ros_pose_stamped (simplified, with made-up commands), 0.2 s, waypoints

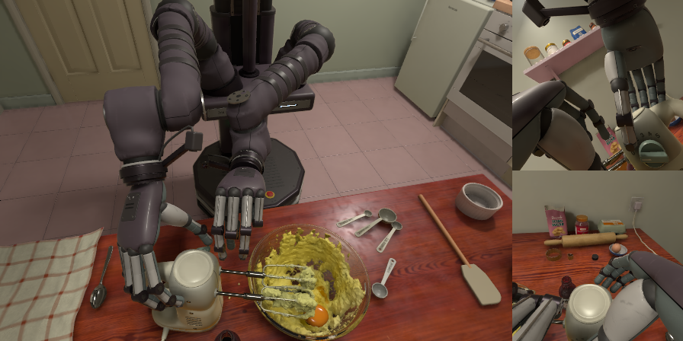R 882 -287 156, 26 42 -87, 85 -53 0, 91, tips 15 -11 140, 21 95 141, 4 95 140, -13 96 136, -27 98 121. L 878 -230 170, 79 -23 -57, -53 22 -82, 62, tips 21 43 127, 20 -44 137, 5 -24 86, -12 -48 134, -21 -30 56. Camera 1116 -250 586, -69 18 -70, 22 97 3
right_pose: {position: {x: 0.8815, y: -0.2871, z: 0.1563}, orientation: {x: -0.844, y: -0.471, z: -0.226, w: 0.124}}
right_gripper: {position: 0.0910}
right_thumb: {thumb_x: 0.0152, thumb_y: -0.0110, thumb_z: 0.1395}
right_index: {index_x: 0.0215, index_y: 0.0946, index_z: 0.1405}
right_middle: {middle_x: 0.0039, middle_y: 0.0953, middle_z: 0.1403}
right_ring: {ring_x: -0.0127, ring_y: 0.0956, ring_z: 0.1360}
right_little: {little_x: -0.0273, little_y: 0.0981, little_z: 0.1205}
left_pose: {position: {x: 0.8782, y: -0.2304, z: 0.1697}, orientation: {x: -0.510, y: 0.725, z: -0.362, w: 0.288}}
left_gripper: {position: 0.0618}
left_thumb: {thumb_x: 0.0212, thumb_y: 0.0427, thumb_z: 0.1274}
left_index: {index_x: 0.0204, index_y: -0.0439, index_z: 0.1366}
left_middle: {middle_x: 0.0054, middle_y: -0.0243, middle_z: 0.0863}
left_ring: {ring_x: -0.0120, ring_y: -0.0478, ring_z: 0.1340}
left_little: {little_x: -0.0212, little_y: -0.0302, little_z: 0.0561}

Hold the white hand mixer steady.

right_pose: {position: {x: 0.8863, y: -0.2851, z: 0.1558}, orientation: {x: -0.854, y: -0.452, z: -0.229, w: 0.120}}
right_gripper: {position: 0.0757}
right_thumb: {thumb_x: 0.0153, thumb_y: -0.0013, thumb_z: 0.1396}
right_index: {index_x: 0.0214, index_y: 0.0857, index_z: 0.1405}
right_middle: {middle_x: 0.0039, middle_y: 0.0906, middle_z: 0.1403}
right_ring: {ring_x: -0.0127, ring_y: 0.0866, ring_z: 0.1359}
right_little: {little_x: -0.0272, little_y: 0.0889, little_z: 0.1206}
left_pose: {position: {x: 0.8775, y: -0.2300, z: 0.1694}, orientation: {x: -0.515, y: 0.723, z: -0.359, w: 0.289}}
left_gripper: {position: 0.0612}
left_thumb: {thumb_x: 0.0212, thumb_y: 0.0431, thumb_z: 0.1272}
left_index: {index_x: 0.0203, index_y: -0.0440, index_z: 0.1360}
left_middle: {middle_x: 0.0054, middle_y: -0.0244, middle_z: 0.0862}
left_ring: {ring_x: -0.0120, ring_y: -0.0476, ring_z: 0.1340}
left_little: {little_x: -0.0212, little_y: -0.0302, little_z: 0.0560}
